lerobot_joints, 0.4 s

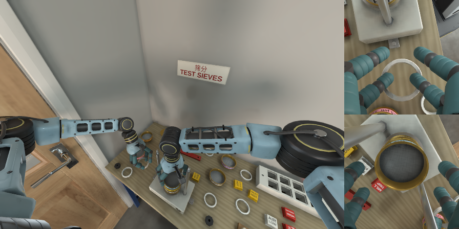R joints 97 0 -106 94 96 -74 -38, 366 84 155, 0 -1 -100, -63 77 -1, 86, tips 19 -51 131, 19 51 131, -19 51 131, -19 -51 131. L joints 97 64 -122 101 120 -64 -5, 402 237 116, -23 -43 -88, -88 47 0, 27, tips 19 22 131, 19 -22 131, -19 -18 130, -19 19 130. Torso joints 747. Base. Camera 138 24 661, 77 20 -61, 25 -97 0
{"right_j1.pos": 97.2, "right_j2.pos": 0.0, "right_j3.pos": -106.5, "right_j4.pos": 93.7, "right_j5.pos": 96.1, "right_j6.pos": -73.5, "right_j7.pos": -37.5, "right_grip.pos": 77, "right_thumb_x.pos": 18.9, "right_thumb_y.pos": -51.0, "right_thumb_z.pos": 131.0, "right_index_x.pos": 18.6, "right_index_y.pos": 50.8, "right_index_z.pos": 131.1, "right_middle_x.pos": -18.6, "right_middle_y.pos": 50.7, "right_middle_z.pos": 131.2, "right_ring_x.pos": -18.6, "right_ring_y.pos": -50.9, "right_ring_z.pos": 131.2, "left_j1.pos": 97.5, "left_j2.pos": 64.0, "left_j3.pos": -121.5, "left_j4.pos": 101.5, "left_j5.pos": 120.2, "left_j6.pos": -64.2, "left_j7.pos": -5.0, "left_grip.pos": 24, "left_thumb_x.pos": 18.8, "left_thumb_y.pos": 21.6, "left_thumb_z.pos": 131.3, "left_index_x.pos": 18.6, "left_index_y.pos": -21.9, "left_index_z.pos": 131.0, "left_middle_x.pos": -18.6, "left_middle_y.pos": -18.0, "left_middle_z.pos": 130.4, "left_ring_x.pos": -18.6, "left_ring_y.pos": 18.5, "left_ring_z.pos": 130.2, "t1.pos": 747.1, "forward.pos": 0.0, "left.pos": 0.0, "turn_left.pos": 0.0}

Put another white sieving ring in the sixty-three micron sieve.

{"right_j1.pos": 102.6, "right_j2.pos": 2.1, "right_j3.pos": -99.1, "right_j4.pos": 95.0, "right_j5.pos": 101.7, "right_j6.pos": -80.7, "right_j7.pos": -38.4, "right_grip.pos": 77, "right_thumb_x.pos": 18.9, "right_thumb_y.pos": -51.5, "right_thumb_z.pos": 130.9, "right_index_x.pos": 18.6, "right_index_y.pos": 51.8, "right_index_z.pos": 131.1, "right_middle_x.pos": -18.6, "right_middle_y.pos": 51.6, "right_middle_z.pos": 131.0, "right_ring_x.pos": -18.6, "right_ring_y.pos": -51.3, "right_ring_z.pos": 131.2, "left_j1.pos": 101.6, "left_j2.pos": 62.1, "left_j3.pos": -116.8, "left_j4.pos": 99.7, "left_j5.pos": 123.7, "left_j6.pos": -77.8, "left_j7.pos": -12.4, "left_grip.pos": 24, "left_thumb_x.pos": 18.8, "left_thumb_y.pos": 21.6, "left_thumb_z.pos": 131.3, "left_index_x.pos": 18.6, "left_index_y.pos": -22.0, "left_index_z.pos": 131.0, "left_middle_x.pos": -18.6, "left_middle_y.pos": -44.4, "left_middle_z.pos": 132.4, "left_ring_x.pos": -18.6, "left_ring_y.pos": 44.1, "left_ring_z.pos": 133.2, "t1.pos": 747.1, "forward.pos": 0.0, "left.pos": 0.1, "turn_left.pos": 0.0}
